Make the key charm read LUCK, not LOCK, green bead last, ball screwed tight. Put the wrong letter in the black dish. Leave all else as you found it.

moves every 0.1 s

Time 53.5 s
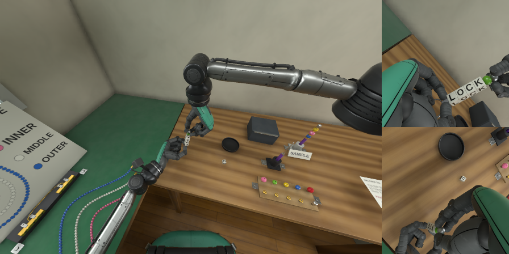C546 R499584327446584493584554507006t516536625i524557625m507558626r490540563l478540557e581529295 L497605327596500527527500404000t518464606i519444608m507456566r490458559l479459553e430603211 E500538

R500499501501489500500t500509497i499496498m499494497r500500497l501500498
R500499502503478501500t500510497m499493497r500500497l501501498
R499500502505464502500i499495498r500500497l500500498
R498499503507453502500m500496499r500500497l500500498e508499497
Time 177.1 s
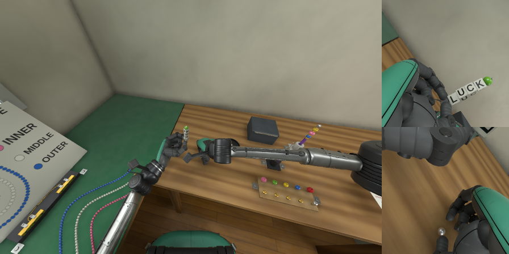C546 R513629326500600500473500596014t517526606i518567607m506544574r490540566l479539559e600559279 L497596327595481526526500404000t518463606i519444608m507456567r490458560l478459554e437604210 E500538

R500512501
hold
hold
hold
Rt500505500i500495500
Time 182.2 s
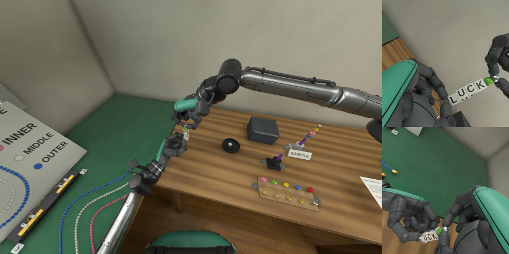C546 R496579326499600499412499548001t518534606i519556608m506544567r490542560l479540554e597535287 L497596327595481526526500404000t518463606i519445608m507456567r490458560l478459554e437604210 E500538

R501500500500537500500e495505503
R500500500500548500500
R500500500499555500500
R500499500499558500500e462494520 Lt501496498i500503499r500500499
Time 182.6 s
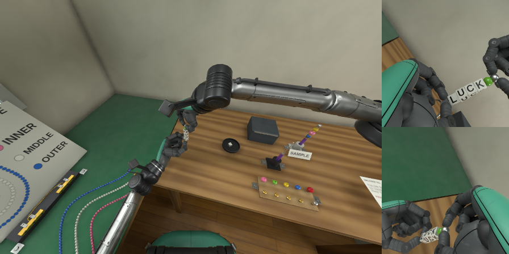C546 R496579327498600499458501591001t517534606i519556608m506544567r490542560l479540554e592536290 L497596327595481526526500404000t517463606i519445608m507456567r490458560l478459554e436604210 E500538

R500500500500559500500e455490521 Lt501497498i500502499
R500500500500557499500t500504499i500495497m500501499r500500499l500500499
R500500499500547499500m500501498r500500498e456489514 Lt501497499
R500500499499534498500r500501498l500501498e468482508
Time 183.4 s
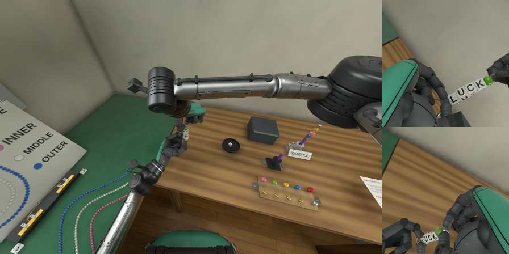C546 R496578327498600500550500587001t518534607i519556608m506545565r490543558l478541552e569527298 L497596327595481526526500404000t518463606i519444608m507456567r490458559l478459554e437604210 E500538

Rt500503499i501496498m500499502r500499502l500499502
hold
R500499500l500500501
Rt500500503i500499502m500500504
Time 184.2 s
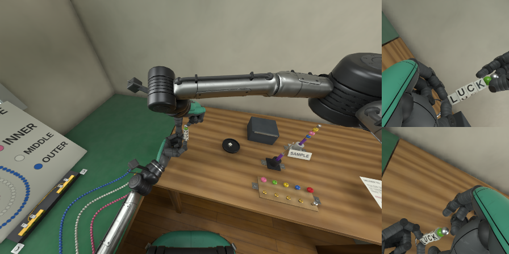C546 R496578327498600500550500587053t517507625i518590627m505561614r490541562l479540555e569527298 L497596327595481526526500404000t518463606i519444608m507456567r490458559l478459554e437604210 E500538

Rt499482499i505512498m501544511r500499503
Rt498493498i503506498m502520500r500500502l500500502
Ri502504499r500500501
Rt499498499i501503499
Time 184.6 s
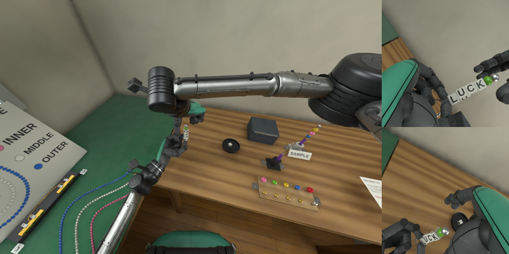C546 R496578327498600500550501587096t515489623i523605624m506606625r490540566l478540558e569527298 L497596327595481526526500404000t518463606i519444608m507456567r490458559l478459554e437604210 E500538

R500499500499498500500t500507501i500493501m500496500l501499501
R500498500499488500500t500513501i500487501m500490500e509488497
R500497500498478501500t500516501i500486501m500488500e519484494
R501496500498470501500t500513500i500488500m500488500
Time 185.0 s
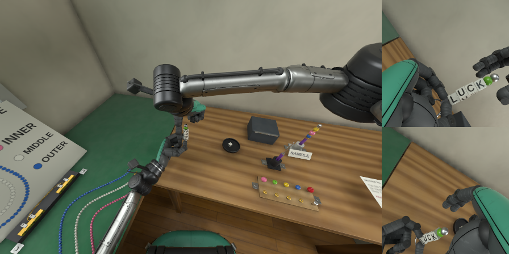C546 R496577327498600498535502594079t515501624i524593626m506597625r490540566l479539559e573523297 L497596327595481526526500404000t518463606i519444608m507456567r490458559l478459554e437604210 E500538

R501495500497466501500t500513500i500489500m500488500
R500494500497462500500t500514500i500489500m500488500
R499494500497459500500t500514500i500489500m500488500
R499494500496456499500t500511500i500488500m500488500
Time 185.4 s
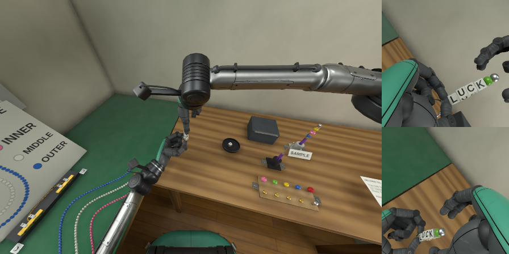C546 R496575326501600493481507598048t515517624i524579626m506582625r490540566l479539559e585524293 L497596327595481526526500404000t518463606i519444608m507456567r490458559l478459554e436604210 E500538

R499494501496454499500t500507500i500493500m500488500
R499493501496452498500t500502500i500494500m500495500
R499493500497449497500t500502500m500495500
R498494499498447497500t500502499i500497499m500498499r500500499e496506502
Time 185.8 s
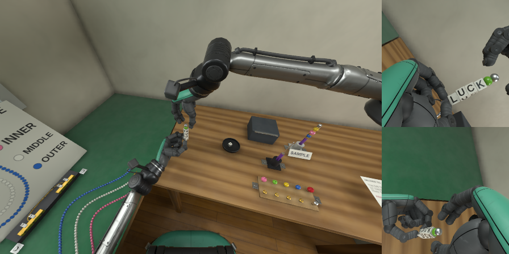C546 R496573326511599492423514563032t515524624i524570626m506571625r490540566l479539559e591527291 L497596327595481526526500404000t518463606i519444608m507456567r490458559l478459554e436604210 E500538

R497495499498446496500t500501500i500499500m500498500r500499500
R497496499499446495500t500502500i500498500m500499500r500500499
R498500498500445495500t500505499i500497499m500497499r500500497l500500498
R499500498501444495500t500499500i500501500m500499500r500501500l500500501
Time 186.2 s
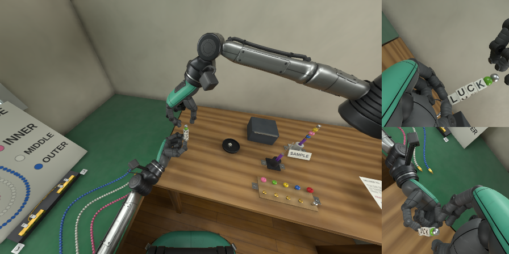C546 R495572327520598503403520490026t515527624i523567625m506568625r490540565l479539559e583531295 L497596327595481526526500404000t518463606i519444608m507456567r490458559l478459554e437604210 E500538

R500500498502444495500t500498500i500502500r500500501l500500501e469500511
R500499497503445495500t500497501m500501501
R501499497504446496500e475492506
R501500497505448497500
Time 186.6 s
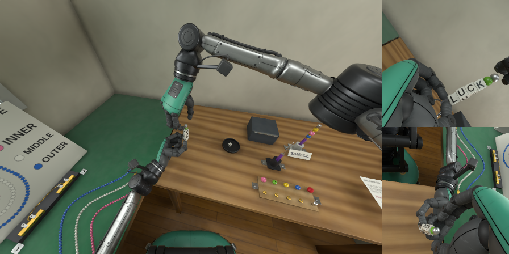C546 R495572326516596522441527424029t515525624i524569625m506569625r490540566l479539560e571530298 L497596327595481526526500404000t518463606i519444608m507456567r490458559l478459554e437604210 E500538

R502500498506449498500e483493503
R502500499506451498500
R503500499505453499500
R503500499505455500500e497488500
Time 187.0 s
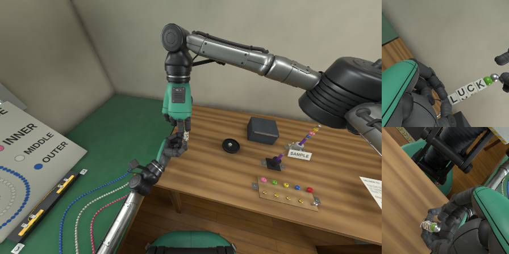C546 R496572326496594535505535406029t515525625i524569625m506569626r490540566l479539560e566529299 L497596327595481526526500404000t518463606i519444608m507456567r490458559l478459554e437604210 E500538

R502500500505458501500e500482499
R503500500504461501500
R503500500503465501500
R502500501503469501500
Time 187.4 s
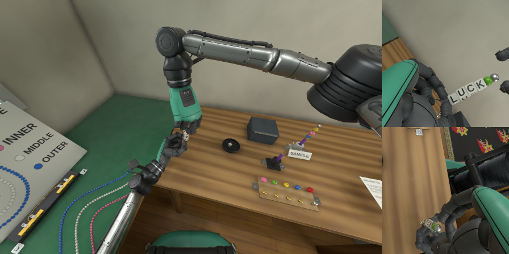C546 R496572326475591532554541426029t515525625i524569625m506569626r490540566l479539560e568524298 L497596327595481526526500404000t518463606i519444608m507456567r490458559l478459554e437604210 E500538

R501500501502475501500
R501500500501485501500
hold
hold
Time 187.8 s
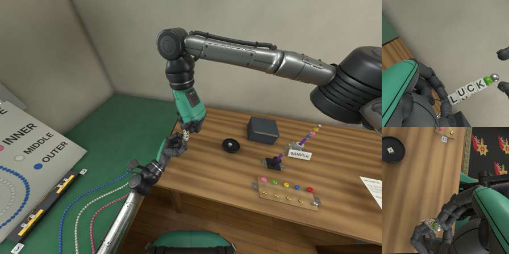C546 R496572326466590527569543442029t515525625i524569625m506569626r490540566l479539560e569525298 L497596327595481526526500404000t518463606i519444608m507456567r490458559l478459554e437604210 E500538

R500500500t500502500m500499500
R501505500t500506500i500496500m500494500
R502510501500500499500
R502509500t500505500i500496500m500494500
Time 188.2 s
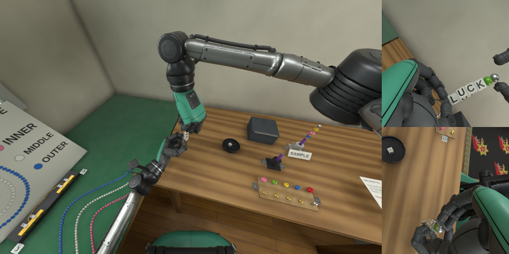C546 R496574326467590527569543442021t515529625i524566625m506564626r490540566l479539560e569526298 L497596327595481526526500404000t518463606i519444608m507456567r490458559l478459554e437604210 E500538

R501505500t500505500i500496500m500494500
Rt500505500i500496500m500494500
Rt500505500i500496500m500494500
Rt500505500i500496500m500494500
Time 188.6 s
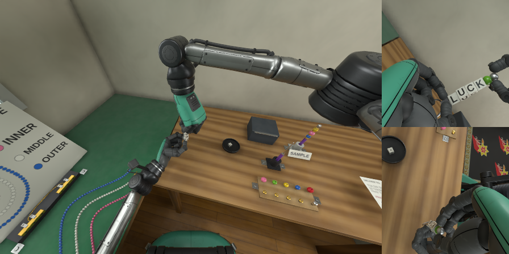C546 R497575326467591527570542442009t515535625i524561625m506557626r490540566l479539560e570527298 L497596327595481526526500404000t518463606i519444608m507456567r490458559l478459554e437604210 E500538

R500500500t500505499i500496500m500494499
Rt500501500i500496500m500495499e499496500
Rt500502499i500499500m500498499
Rt500507498i499498499m500498499r500500499l500500499
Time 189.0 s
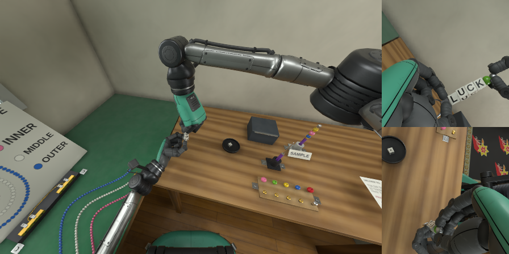C546 R497575326467591527570542442005t515536625i524558626m507552626r490540566l479539560e569526298 L497596327595481526526500404000t518463606i519444608m507456567r490458559l478459554e437604210 E500538

Rt500510497r500500497l501500497
Ri499497499m499497499
Ri500496499r500500497l501500497
R500500499500502500500t501508498i499494498r500500497l500500498
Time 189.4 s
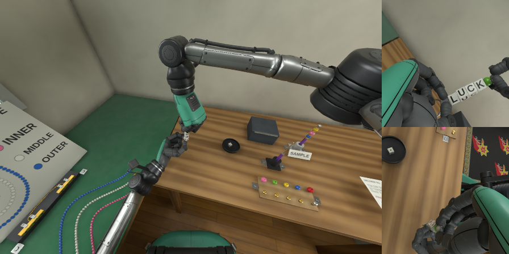C546 R497575326467591527570542442001t515539624i524560626m506551625r490540563l479539556e569525298 L497596327595481526526500404000t518463606i519444608m507456567r490458559l478459554e437604210 E500538

R500500499500511500500i499493498l500500498
R499500498500523500500t501506498i499494498r500500497l500500498
R498500498499537500500t501507498l500501498
R497500497499548500500r500501498l500501498e499500500 Lt500498499i501503498
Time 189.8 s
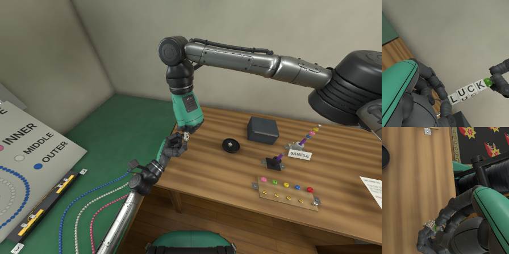C546 R497575326477591535548542423001t514539624i524559625m506550625r490540559l479540554e569526298 L497596327595481526526500404000t518463606i519444608m507456567r490458559l478459554e437604210 E500538

R496500498500553500500t502507498r500501498
R496500498500553499500t502508497i498494498l500501498
R496501499500553500500t503509497i498493498r499501498e502499500
R496500500500554500500t503510496i498492497l500501499e504496499
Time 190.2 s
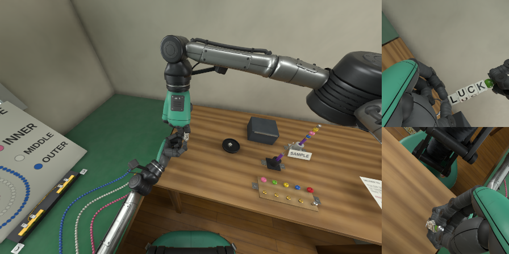C546 R496575326509591541481542411000t514539624i524559625m506550625r490541557l478541552e569526298 L497596327595481526526500404000t518463606i519444608m507456567r490458559l478459554e437604210 E500538

R496500501500554500500r499501499e507497498
R497499502500554500500r500502499e507496498 Lt500497499i500504498
R498500502500554500500t503510497 Lm500500499l501500499
R498500503501554501500 Lt501497499r500500499
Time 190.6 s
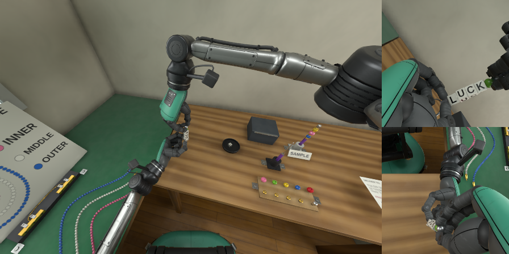C546 R496575326536591522424542451000t515540624i524559625m506550625r490543556l478542551e571524298 L497596327595481526526500404000t517463606i519444608m507456567r490458559l478459554e437604210 E500538

R498500503501553501500e509492497
R499500504500554500500 Li501505497m500500499r500499499l500499499
R499500504500554500500 Lt501496498m500500498r500499498l500499499
R500500504500554500500e507488496 Lt501495498i501506497l500499498
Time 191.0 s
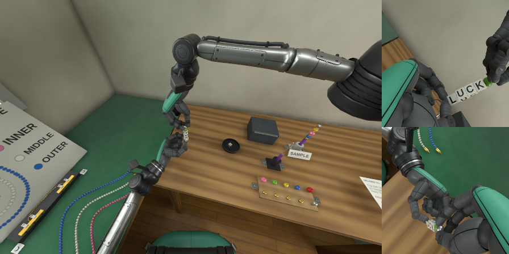C546 R495575326541590490412543519000t515540624i524559625m506550625r490543556l478542551e574521296 L497596327595481526526500404000t517463606i519444608m507456565r490458558l478459553e437604210 E500538

R501500504500554500500e505486496 Lm500499498
R502500503500554500500e505488496 Lt501494497i501507496
R503500502500553500500
R503500502500554500500e500488497
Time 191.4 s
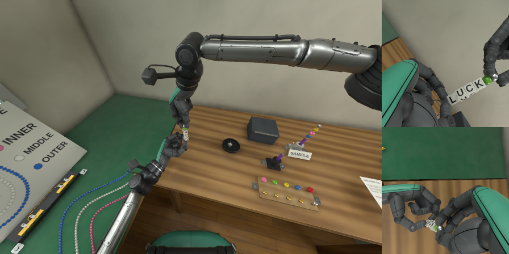C546 R495575326523590464451543576000t515540624i524559625m506550625r490543556l478542551e576516295 L497596327595481526526500404000t517463606i519444608m507455563r490457556l478458551e437604210 E500538

R503500502500554499500
R503500501500554499500
R504501500500554499500e495491500
R504500500500554500500e494489498
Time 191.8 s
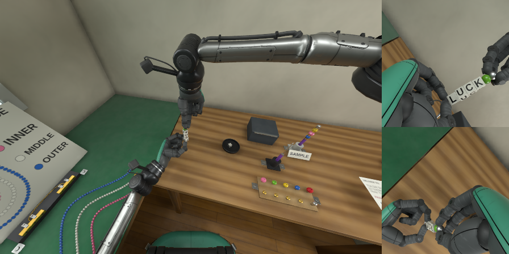C546 R496576327491590458519543588000t515540624i524559625m506550625r490543556l478542551e575512294 L497597327595481526526500404000t517463606i519444608m507455563r490457556l478458551e437604210 E500538

R504500499500554500500e493491499
R504500498500554499500e492494500
R503500497500554499500e490493500
R502500497500552500500t503509497i498491497
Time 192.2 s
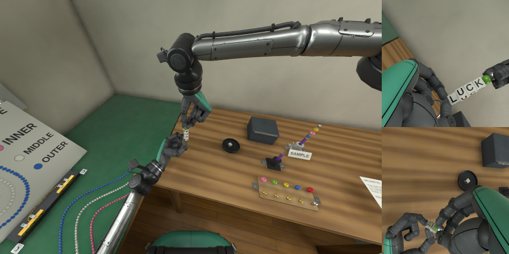C546 R496575327464590477576543549000t515540624i524559625m506550625r490543556l478542551e572508294 L497596327595481526526500404000t518463606i519445608m507455563r490457556l478458551e437604210 E500538

R501500497499543500500
R501500498499531500500
R500501499500517500500
hold
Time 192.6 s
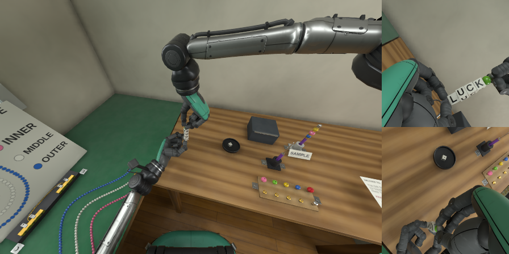C546 R497575327457590496590543508000t515540624i523559625m506550625r490543556l478542551e570508294 L497596327595481526526500404000t518463606i519445608m507455563r490457556l478458551e437604210 E500538

hold
Rm501501500
Rt502507498i499493497
Rt501502499i500497499m500500501
R500500500t500499500i500501500m499500500
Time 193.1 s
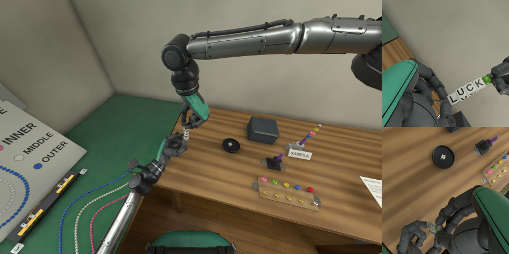C546 R497575327458590496590543508001t515539624i524560625m506550625r490543556l478542551e570508294 L497596327595481526526500404000t518463606i519445608m507455563r490457556l478458551e437604210 E500538

Rt500499500m500502500
Rt500499500i499502500m500503500
Rt500498500i499502500m500504501
Rt500494500i500506500m500509501r500499501l500499501
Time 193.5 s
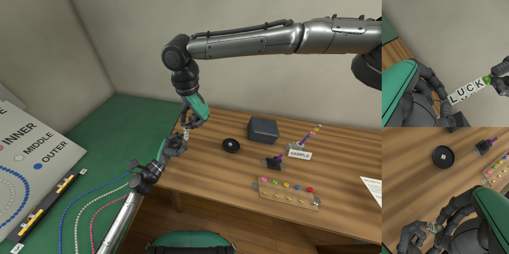C546 R497575327458590496590543508006t515537624i523563625m506552624r490543556l478542551e570508294 L497596327595481526526500404000t518463606i519445608m507455563r490457556l478458551e437604210 E500538

Rt500488500i500511500m500518501r500499502l500499504
Ri500508500m500520500r500498506l500499503
Ri500503500m500512500r500499504l501499505 Lt501496498i501504497r499499499
Ri500498500m501502500r500499507l501499504 Lt501498499i501503498m500501501r499500500l500500501
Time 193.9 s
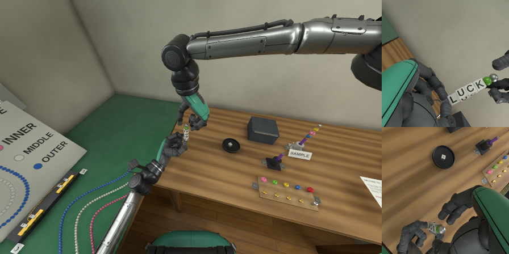C546 R497575327458590496590543508030t515526624i523571626m506572625r490541561l478540556e570508294 L497596327595481526526500404000t518463606i519445608m507455563r490457556l478458551e437604210 E500538

Rl501499504 Lm500501502r500501502l500501501
Rr500499503 Lm500501503l501501502
Rm500499500r500500501 Lt500498499
R500499500500498500500r500500501
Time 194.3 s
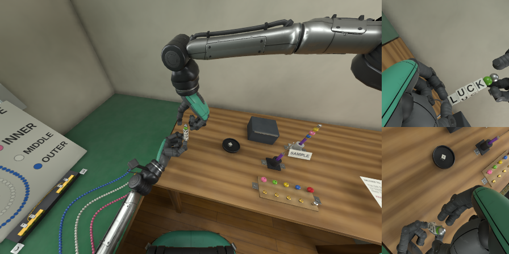C546 R497575327458590496590543508029t515525624i523569626m507569625r490540565l479539559e570508294 L497596327595481526526500404000t518463606i519445608m507456566r490458558l479459553e437604210 E500538

R500495501499489500500
R500491502499477500500e503496498
R499491503500463500500e503496498
R497494503501452500500e506501499
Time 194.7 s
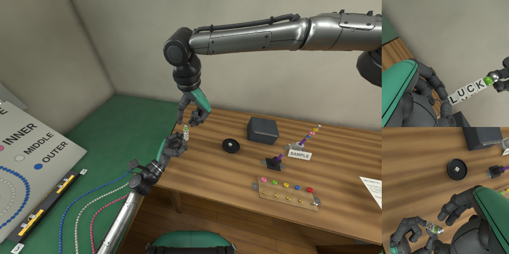C546 R496572327463590479580543543029t515525624i523569626m506569625r490540566l479539559e571507293 L497596327595481526526500404000t518463606i519445608m507456566r490458558l479459553e437604210 E500538

R496498502500447500500e507505500
R496499502500446501500e509506500
R496500501500446501500e507508501
R496499500501446501500e507508501
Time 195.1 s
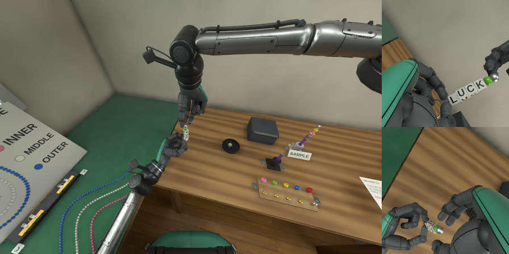C546 R495572327488590458526544586029t515525624i523569626m506569625r490540566l479539559e574510294 L497596327595481526526500404000t518463606i519445608m507456566r490458558l479459553e437604210 E500538

R496501499501447500500e506510501
R496500499501447500500e504511502
R496500497500446501500e502512503
R497500497500446501500e503511502
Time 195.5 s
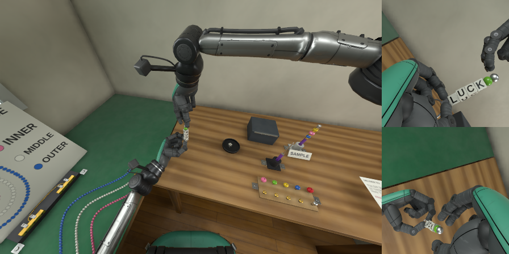C546 R495572327520590462457543579029t515525624i523569626m506569625r490540566l479539559e576514295 L497596327595481526526500404000t518463606i519445608m507456566r490458558l479459553e437604210 E500538

R498500496500446501500
R498500496500446500500
R499500495500446500500e497511503
R500500495500446501500e495508503
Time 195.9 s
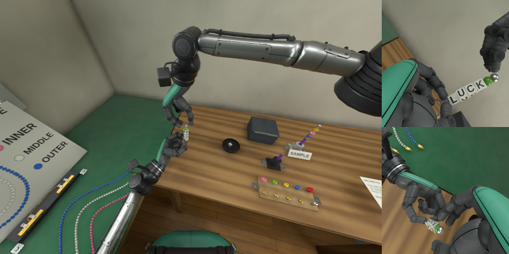C546 R495572326541590487413543525029t515525624i523569626m506569625r490540566l479539559e575519296 L497596327595481526526500404000t518463606i519445608m507456566r490458558l479459553e437604210 E500538

R501500496500447501500
R502500496500447500500
R503500496500446500500
R503500497500446500500e491505503
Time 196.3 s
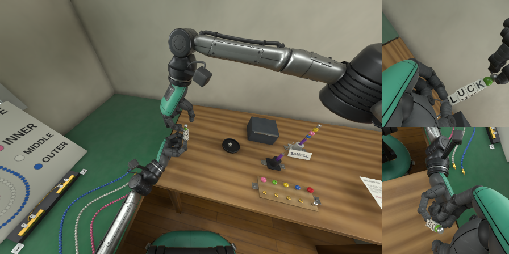C546 R496573325537591519420542457029t515525624i523569626m506569625r490540566l479539559e572524297 L497596327595481526526500404000t518463606i519445608m507456566r490458558l479459553e437604210 E500538

R503501497500446500500
R504500498500446501500
R504500499499446501500e493503502
R505500500500446500500
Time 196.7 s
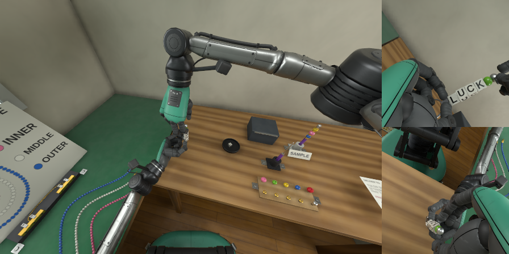C546 R496573326512591540474541413029t515525624i523569626m506569625r490540566l479539559e570526298 L497596327595481526526500404000t518463606i519445608m507456566r490458558l479459553e437604210 E500538

R504500501500446500500
R504500501500447500500e496501501
R503500502500447500500e498498500
R503500502500448500500e499488499
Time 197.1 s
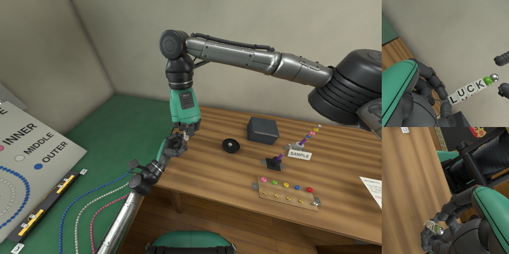C546 R497573326480591536543542420029t515525624i523569626m506569625r490540566l479539559e569526298 L497596327595481526526500404000t518463606i519445608m507456566r490458558l479459553e437604210 E500538

R502500502500457500500
R501500502500469500500e501492499
R500500501500483500500
hold
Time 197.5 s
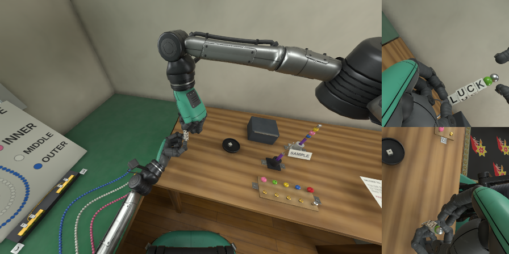C546 R497573326467591526570542442029t515525624i523569626m506569625r490540566l479539559e569522298 L497596327595481526526500404000t518463606i519445608m507456566r490458558l479459553e437604210 E500538

hold
R500500500
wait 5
R500504499501500499500t500504500i500495500m500496500
R499508499502500498500
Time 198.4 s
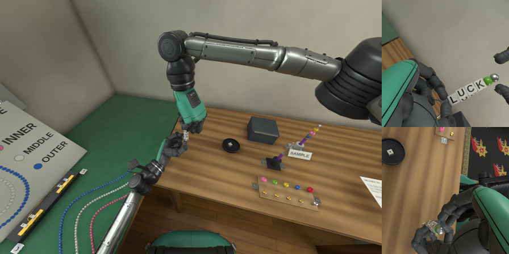C546 R497573326468591526570542442027t515526624i523568626m506568625r490540566l479539559e569522298 L497596327595481526526500404000t518463606i519445608m507456566r490458558l479459553e437604210 E500538

R499507499i500494500m500496501
R499504499t500503501i500494500m500496501
Rt500503500i500494500m500495500
Rt500504500i500494499m500494499
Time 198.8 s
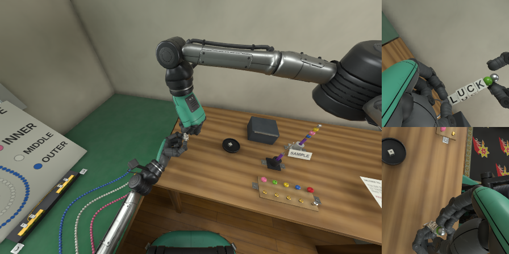C546 R497576326469591528570541442016t515530625i523560626m506563626r490540566l479539559e569523298 L497596327595481526526500404000t518463606i519445608m507456566r490458558l479459553e437604210 E500538

Rt500505500i500494500m500494500
Ri500495500m500495500
Rt500504500i500495500m500495500
Rt500503499i500499499m500498499
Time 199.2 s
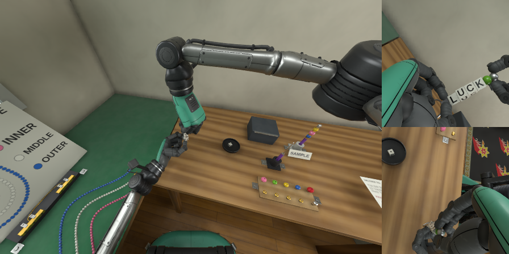C546 R497576326469591527570541442007t515533625i524554626m507558626r490540566l479539559e569523298 L497596327595481526526500404000t518463606i519445608m507456566r490458558l479459553e437604210 E500538

Rt501507498i499498499m500497498r500500498l500500499
Rt501509497m499496497r500500497l500500497
R500500500t500505498m499497498
Ri500498499r500500497l501500497
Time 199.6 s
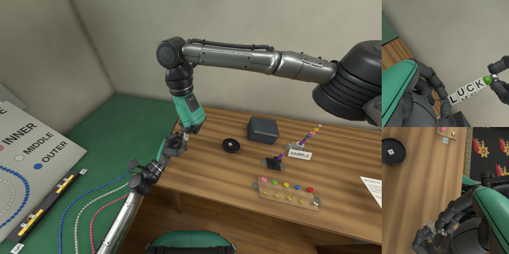C546 R497576326469591527570541442006t515535624i523554625m506558625r490540563l479539557e569523298 L497596327595481526526500404000t518463606i519445608m507456566r490458558l479459553e437604210 E500538

R500500500500501500500t500506499i500497499m500496499r500500497l501501498
R500500499500510500500t501507498m500496498l501501498
R499500498500523500500t501508498r500500497l500501498
R498500497501537501500l500500498e499499500
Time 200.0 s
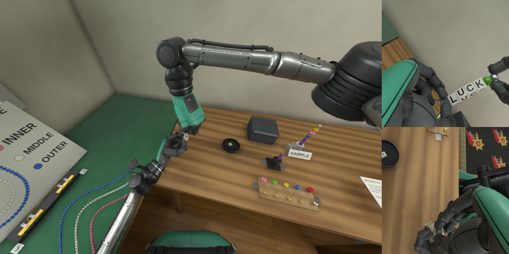C546 R497576326474591532560541432005t515535624i524554625m506557625r490540560l479540554e568524298 L497596327595481526526500404000t518463606i519445608m507456566r490458558l479459553e437604210 E500538

R497500498501547501500i499497499r500501498l500501498
R497500498501553500500m500495499r500501498 Lt501497499i500503499r500500501l500500501
R496500498501554500500t501509497i499496498m500495498l500501499e500499500
R496500499501554501500t501510497m500494498r499501498l500501499e504497499
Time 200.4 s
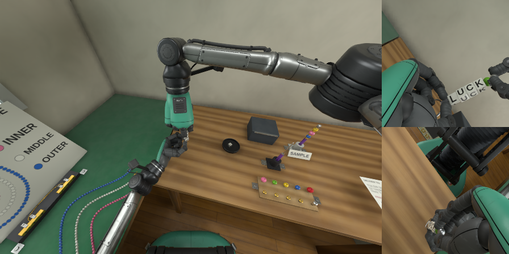C546 R496576325502590543500543410005t515535624i524553625m506557625r490541558l479541552e568523298 L497596327595481526526500404000t518463606i519444608m507456566r490458559l478459554e437604210 E500538

R496500500501554501500t501511496e504497499 Lr500500499l500500499
R496500501501554501500r500501499e507497498 Li501504498
R497500502501553501500r500501499e507495498 Lt501496498i501504497m500500499
R497500502501553501500t502510497 Li501505497m500499498r500499499l501499499
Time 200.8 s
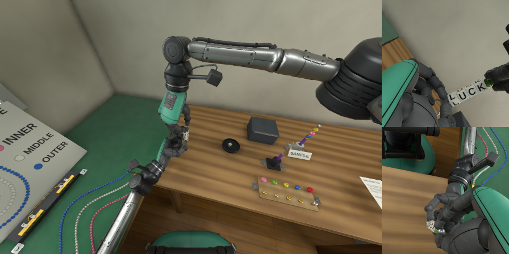C546 R496576325532590530436543437005t515536624i524553625m506557625r490542556l478542551e570522298 L497596327595481526526500404000t518463606i519444609m507456566r490458558l478459553e437604210 E500538

R498500503501554500500 Lr500499498
R498500503501554500500e507492497 Lt501495498i501506497m500499498l500499499
R498500503501554500500 Ll500500499
R499500504501554501500e506487496
